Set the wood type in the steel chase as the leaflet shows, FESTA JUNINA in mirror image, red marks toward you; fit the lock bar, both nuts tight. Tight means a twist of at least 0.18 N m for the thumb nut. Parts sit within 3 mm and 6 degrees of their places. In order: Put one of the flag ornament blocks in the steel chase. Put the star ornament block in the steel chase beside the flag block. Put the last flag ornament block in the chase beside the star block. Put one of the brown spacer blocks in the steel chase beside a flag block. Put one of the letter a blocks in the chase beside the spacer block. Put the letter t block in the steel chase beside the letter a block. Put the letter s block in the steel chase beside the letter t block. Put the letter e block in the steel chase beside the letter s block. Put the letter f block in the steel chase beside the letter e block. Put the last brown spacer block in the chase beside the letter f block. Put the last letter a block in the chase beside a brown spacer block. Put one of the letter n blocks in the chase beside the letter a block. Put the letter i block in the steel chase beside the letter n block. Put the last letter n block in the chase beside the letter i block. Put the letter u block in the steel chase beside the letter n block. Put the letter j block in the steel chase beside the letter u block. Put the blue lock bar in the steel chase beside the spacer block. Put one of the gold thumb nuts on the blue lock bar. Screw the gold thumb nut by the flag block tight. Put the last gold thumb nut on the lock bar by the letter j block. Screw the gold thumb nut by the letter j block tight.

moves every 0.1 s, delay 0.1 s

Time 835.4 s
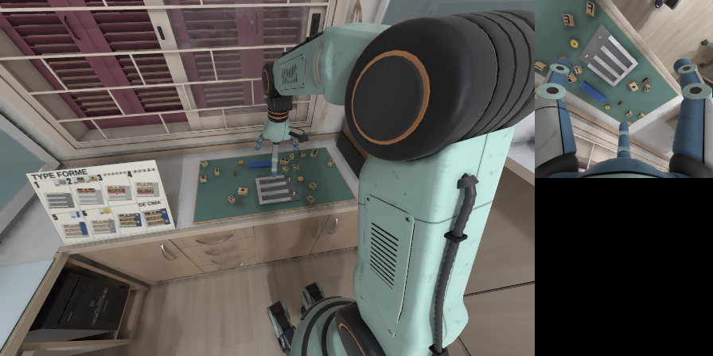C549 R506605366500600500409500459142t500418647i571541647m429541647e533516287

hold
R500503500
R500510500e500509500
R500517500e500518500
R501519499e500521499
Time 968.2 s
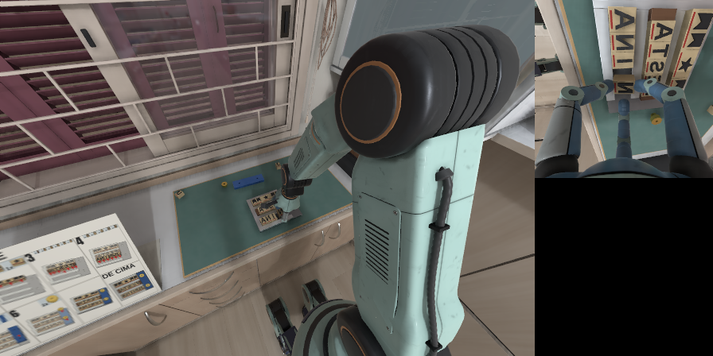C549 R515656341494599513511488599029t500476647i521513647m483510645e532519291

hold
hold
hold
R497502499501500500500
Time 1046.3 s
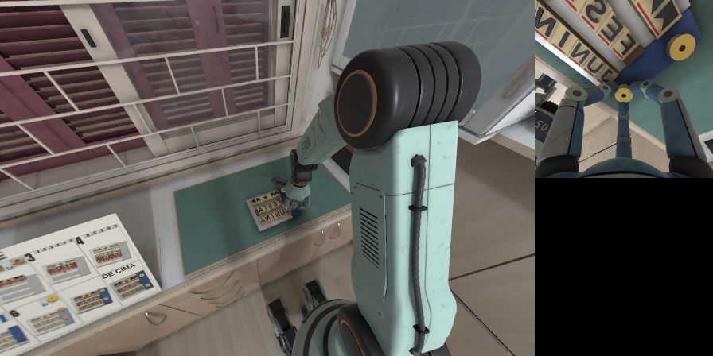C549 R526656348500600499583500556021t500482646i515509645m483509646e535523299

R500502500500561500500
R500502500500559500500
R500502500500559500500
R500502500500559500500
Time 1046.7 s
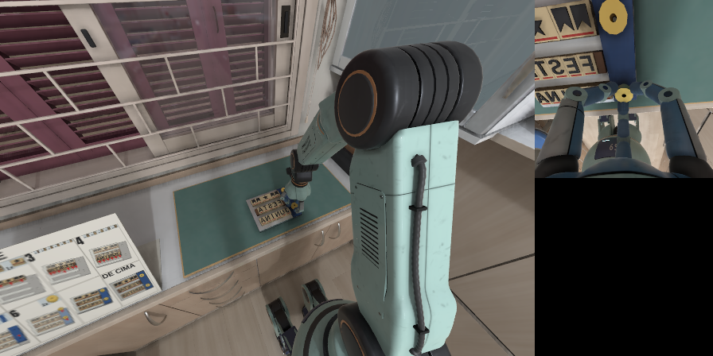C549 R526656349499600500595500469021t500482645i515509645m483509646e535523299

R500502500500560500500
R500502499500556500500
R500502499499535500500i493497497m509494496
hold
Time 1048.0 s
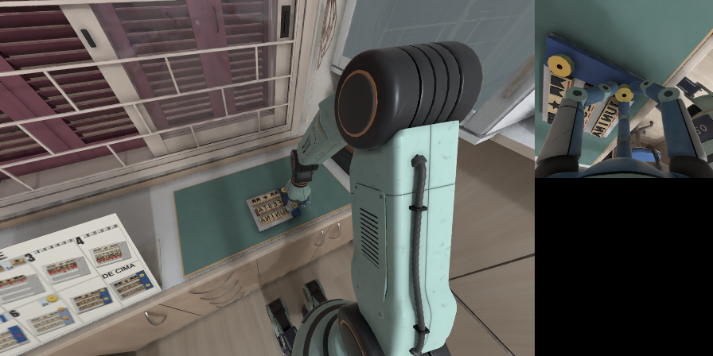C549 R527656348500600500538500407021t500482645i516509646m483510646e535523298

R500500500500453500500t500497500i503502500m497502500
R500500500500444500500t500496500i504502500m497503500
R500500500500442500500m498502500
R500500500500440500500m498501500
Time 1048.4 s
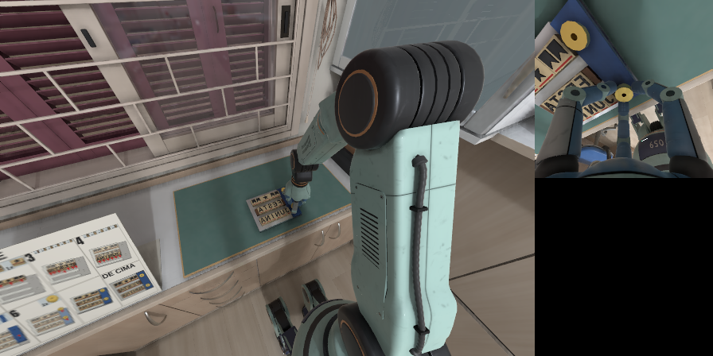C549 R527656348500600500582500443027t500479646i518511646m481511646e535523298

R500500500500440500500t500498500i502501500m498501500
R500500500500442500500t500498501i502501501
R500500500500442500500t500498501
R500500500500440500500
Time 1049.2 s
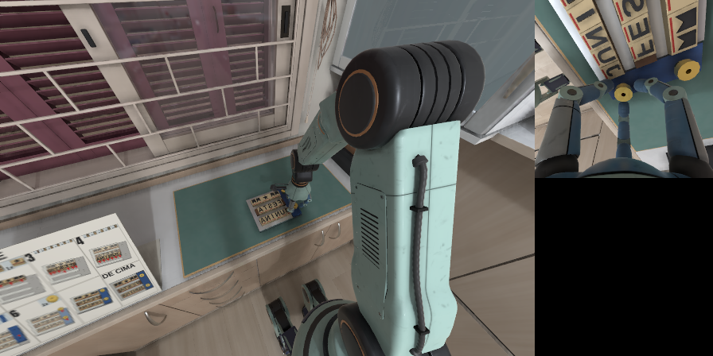C549 R527656348500600500547500588035t500475647i522513647m478513646e535523298

R500500500500442500500
R500500500500441500500
R500500500500442500500
R500500500500442500500
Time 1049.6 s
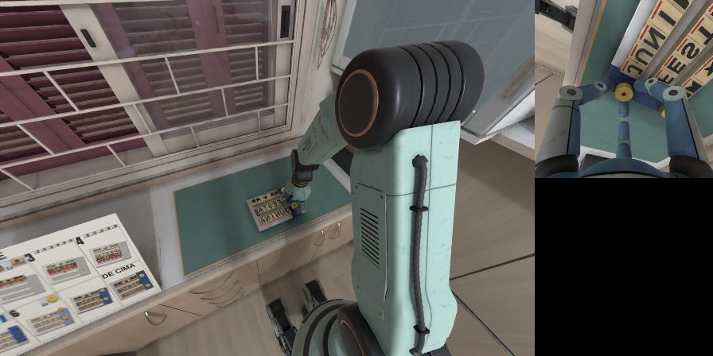C549 R527656348500600500451500587035t500474646i522513647m478513646e535523298

R500500500500441500500
R500500500501441500500
R500500500501441500500
R500500500500441500500
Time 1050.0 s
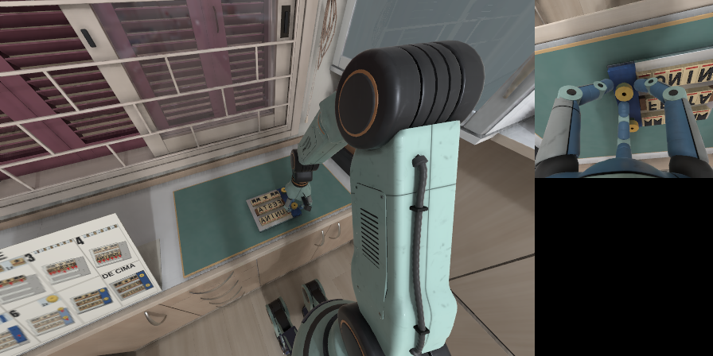C549 R527656348500600500401500517035t500474646i522513647m478513646e535523298

R500500500500441500500
R500500500500441500500
R500500500500442500500
R500500500501441500500
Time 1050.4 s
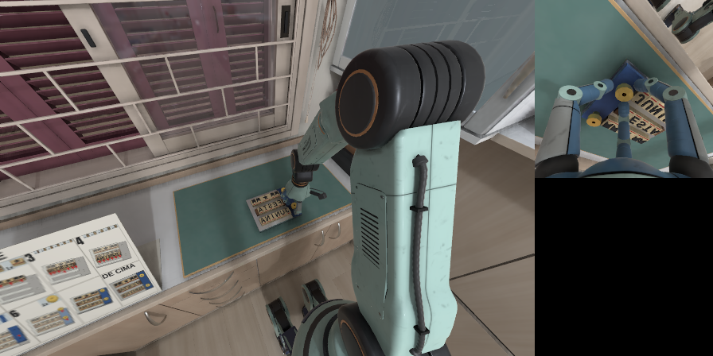C549 R527656348500600499425499434035t500474646i522513647m478513646e535523298

R500499500501446500500
R500499500500466500500
hold
hold
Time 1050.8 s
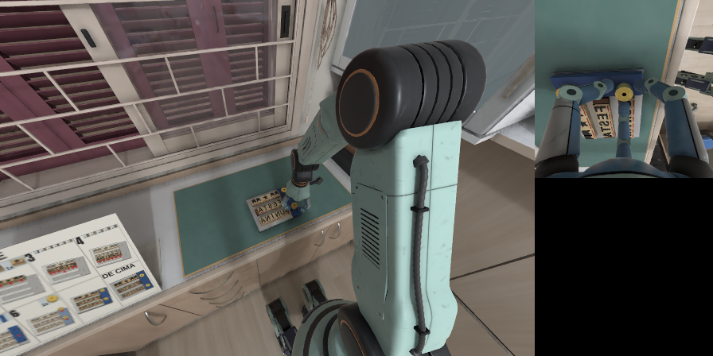C549 R527656348500600500489500401035t500474646i522513647m478513646e535523298

hold
Rt500511500i491494500m509495500
Rt500503499i496498499m503498499
Rt500503500i497498500m503498500
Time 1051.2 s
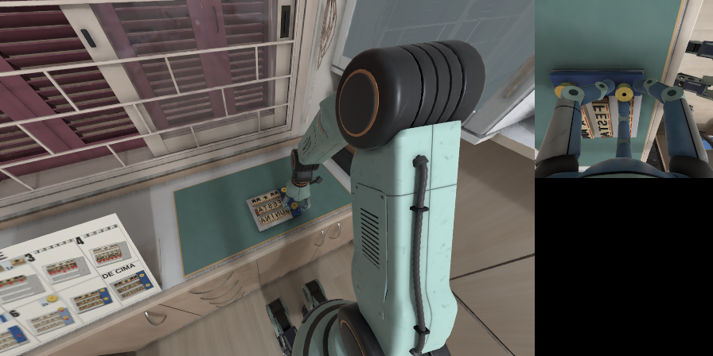C549 R527656348500600500490500400027t500479647i519511647m481511647e535523298

Rt500501500i497499500
Rt500505499i495497498m505497498
Rt500508498i491495496m509495497
Rt500508497i490494495m510495496
Rt500505498i493496497m507496497
R500500500500513500500
R500500500500537500500
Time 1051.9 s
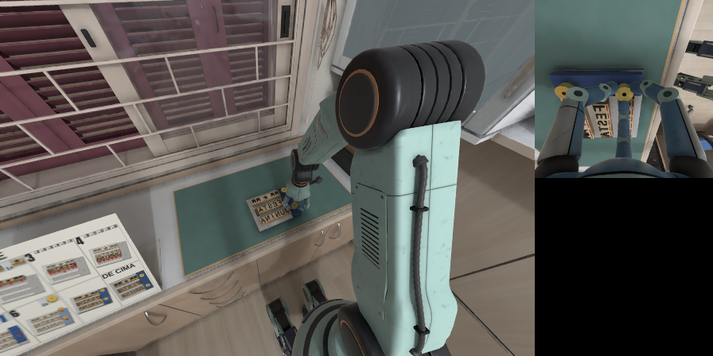C549 R527656348500600500490500400021t500482646i516509646m483509646e535523298

R500500500500554500500i492496496
R500500500500559500500
R500500500500558500500t500507497i490496495m508495496
R500500500499558500500i489495495m509494496
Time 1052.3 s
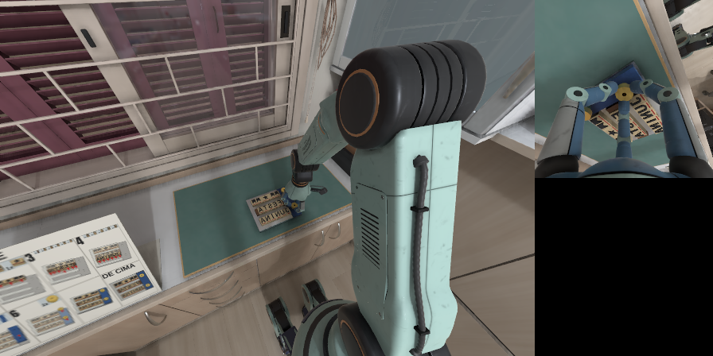C549 R527656348500600500436500423021t500481646i516509646m484510646e535522298

R500500501499559500500t500508497
R500500501500559500500
R500500500500559500500
R500500500500559500500t500508496i488495494
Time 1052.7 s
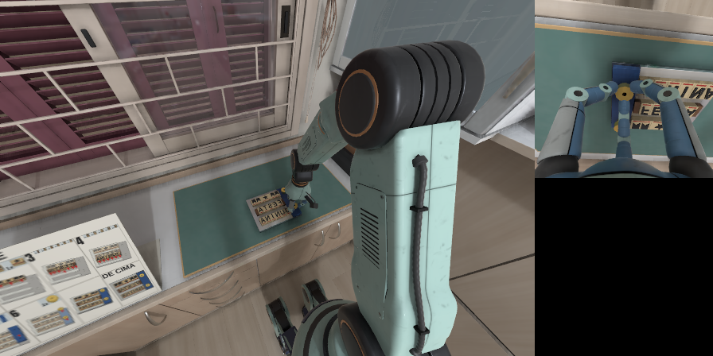C549 R527656348500600500401500512021t500482646i517509646m484509646e535523298

R500500501500560500500
R500500501500558500500
R500500501500558500500
R500500501500559500500
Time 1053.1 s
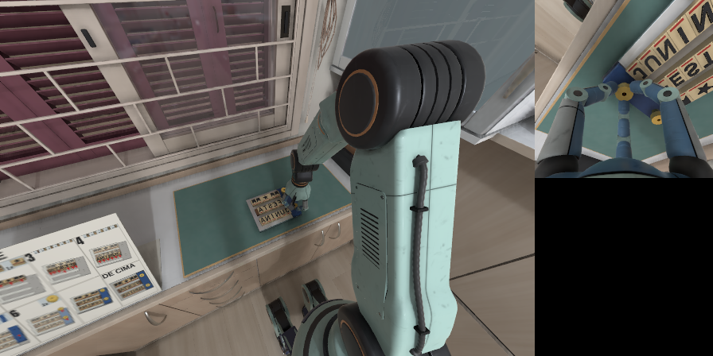C549 R527656348500600500447500585021t500481646i516509646m484509646e535523298

R500500501500559500500
R500500501500559500500
R500500501500558500500
R500499501500560500500i489496495
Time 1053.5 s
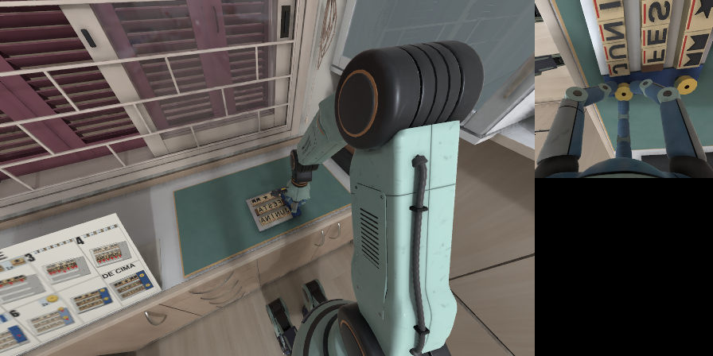C549 R527656348500600500532500595021t500481646i516508646m484509646e535523298

R500499501500560500500
R500500501500560500500
R501500500500558500500
R501500500501560500500
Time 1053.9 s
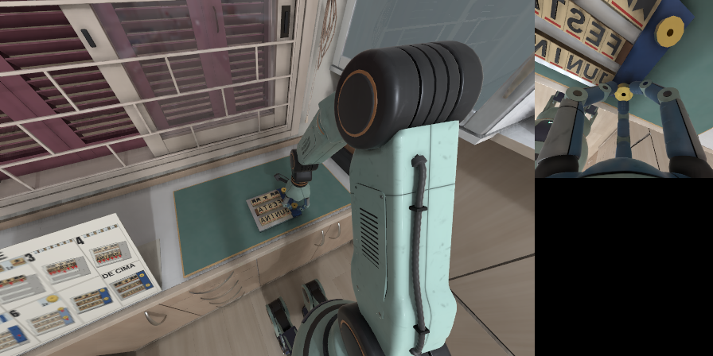C549 R527656348500600499594500534021t500481646i516509646m483509646e535523299

R500500500500560500500
R500500501500560500500
R501500501500559500500
R500499500500558500500
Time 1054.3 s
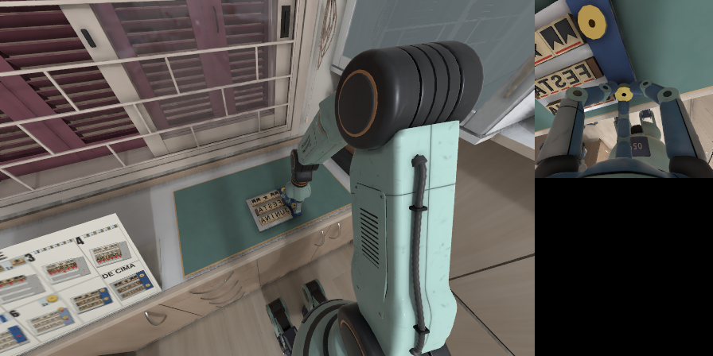C549 R527656348500600499585500447021t500481646i516509646m483509646e535523299

R500500500500545500500
R500500500500521500500
R500499500500506500500t500506498i492496497m508495496
Rt500505498i494497497m507496496
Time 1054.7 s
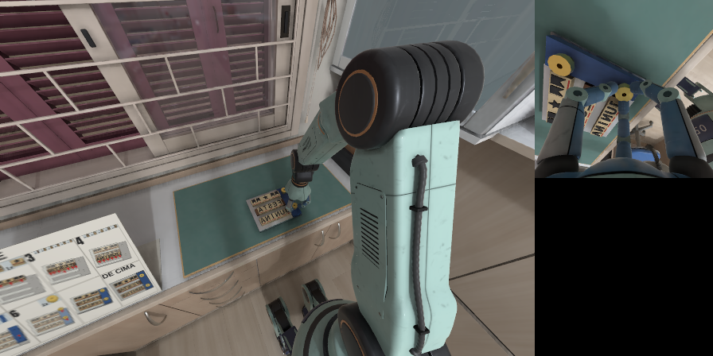C549 R527656348499600500537500407021t500482646i516509646m483509646e535523298

Rm507496497
Rt500503499i496498499m504498499
R500498500t500500499i499500500m500500501
R500497500500487500500t500498500i502501500m498501500
R500498500500463500500t500496500i503502500m497502500
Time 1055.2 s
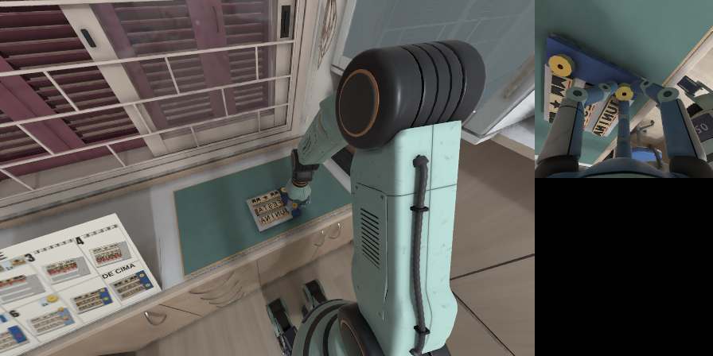C549 R527656348499600500537500407023t500481646i517510647m483510647e535523298

R500499500500447500500t500494500i505503499m496503499
R500500500500442500500m496503499
R500501500500441500500t500497500i503501500m497502500
R501500500501441500500m499501500
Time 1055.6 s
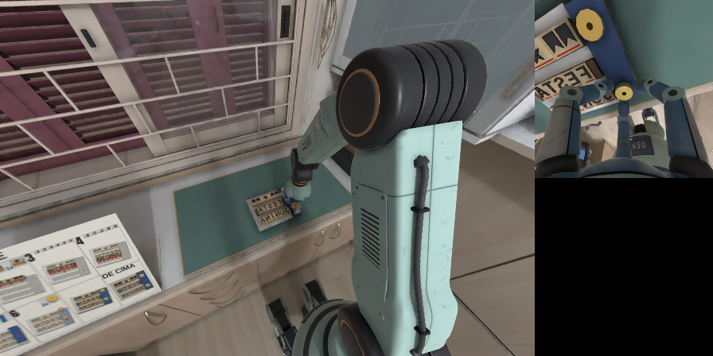C549 R526655349500600499588500453033t500475646i521512646m479512646e535522298

R501500500501441500500
R500500500500442500500
R500500500500440500500
R500500500500441500500
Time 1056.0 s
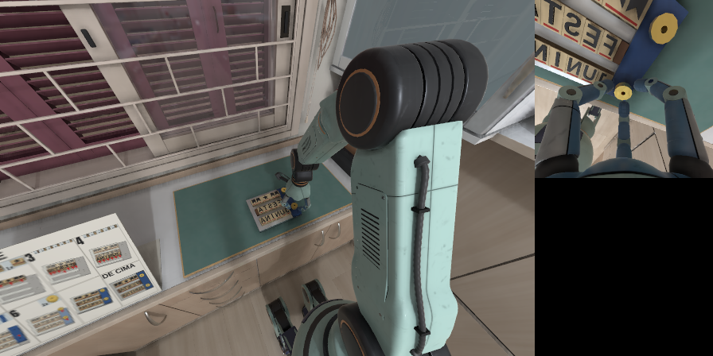C549 R527656349500600500587500550035t500475646i522513647m478513646e535522298

R500500500500442500500
R500500500500441500500
R500500500500442500500
R500500500500442500500
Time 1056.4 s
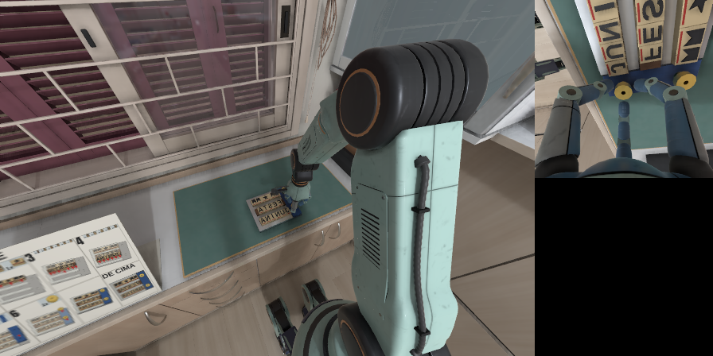C549 R527656348500600500517500599035t500475646i522513647m478513646e535522298

R500500500500441500500
R500500500500442500500
R500500500500442500500
R500500500500442500500
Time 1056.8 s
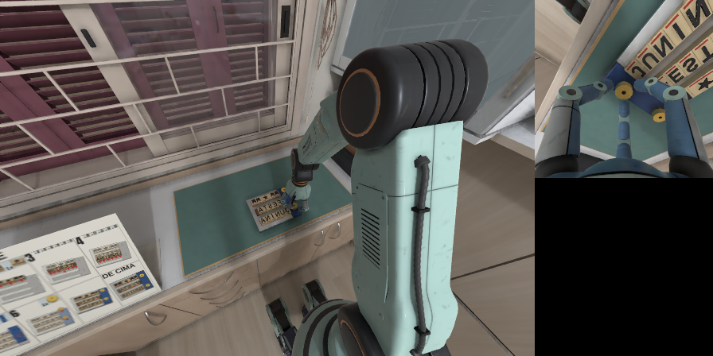C549 R527656348500600500434500575035t500475646i522513647m478513646e535522298

R500500500500440500500
R500500500500442500500
R500500500500441500500
R500500500501442500500
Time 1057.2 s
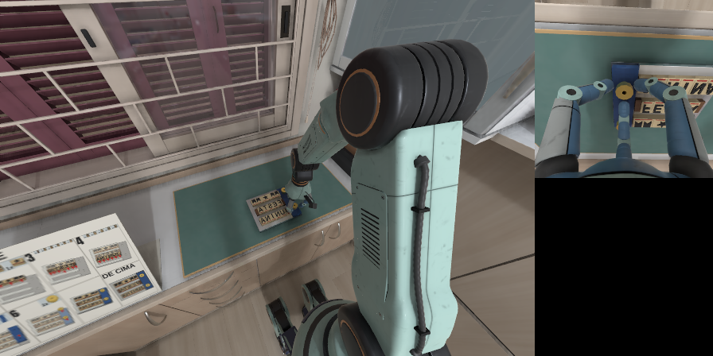C549 R527656348500600499400500495035t500475646i522513647m478513646e535522298

R500500500501442500500
R500500500500441500500
R500501500500441500500
R500502500500441500500
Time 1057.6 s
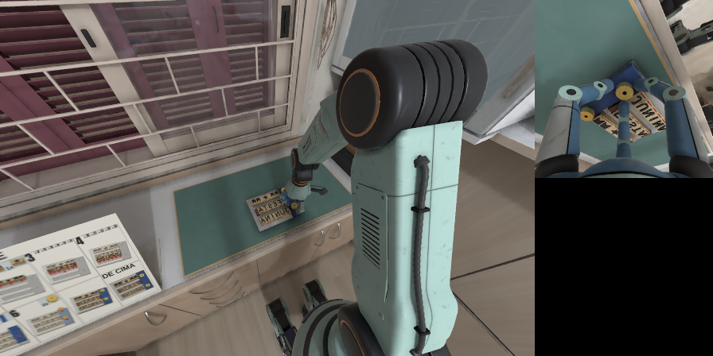C549 R527656349500600500432499427035t500475646i522513647m478513646e535522298

R500502500500454500500
R500501500500478500500
hold
hold
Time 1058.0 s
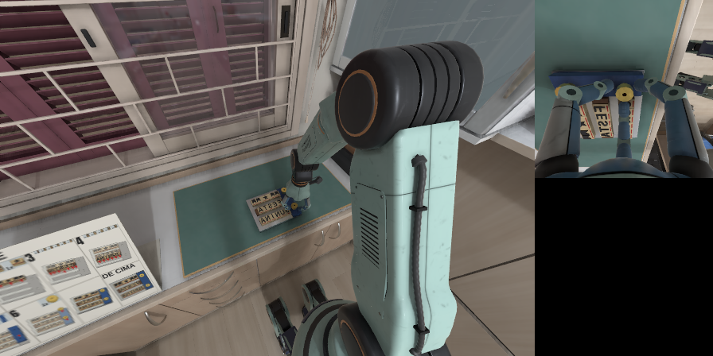C549 R527656349500600499490499400035t500475646i522513647m478513646e535523299

Rt500505500i495497500m504497500
Ri497498500m503498500
Rt500503499i494497498m505497498
Rt500503500i496498500m503498500
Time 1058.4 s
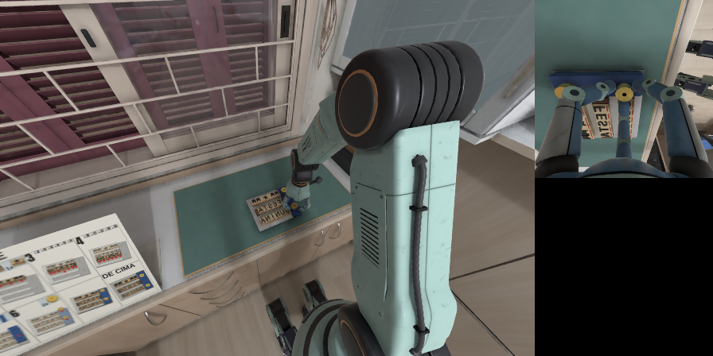C549 R527656349500600499490499401028t500479646i519511647m480511646e535523299

Rt500503501m503498501
Ri501501501m498501501
Rt500504500
R500500500t500501499i497498499m503498499
Rt500504498i492495497m508495497
Rt500507496i488493494m512493495
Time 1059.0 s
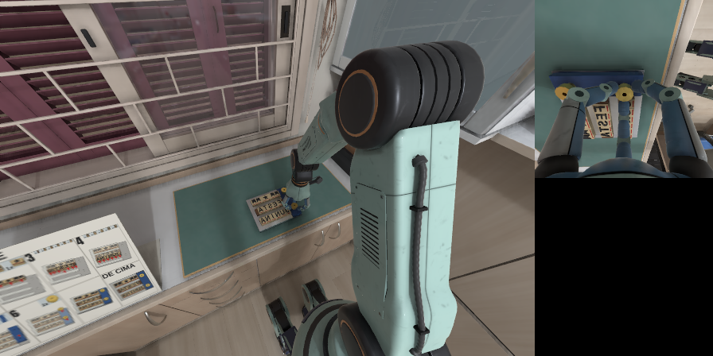C549 R527656349500600499490499401025t500482647i518511647m481511647e535523298

R500500500501504500500t500509496i488493494m512494495
R500500500500525500500m511494495
R500500500500547500500t500508497
R500500500500556500500
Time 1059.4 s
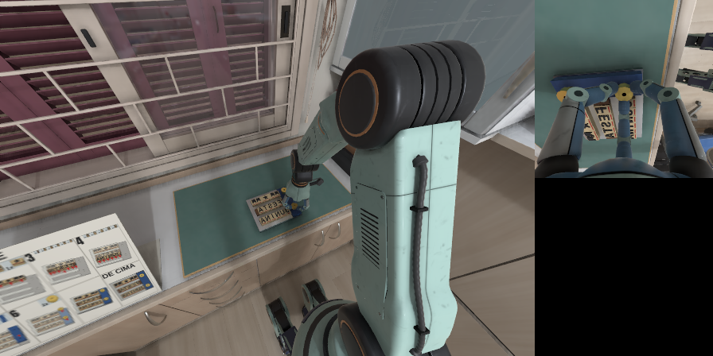C549 R527656348500600500473500404021t500482646i517509646m483510646e535523298

R500500500500559500500m509493495
R500500500500559500500
R500500500500560500500
R500500501499559500500
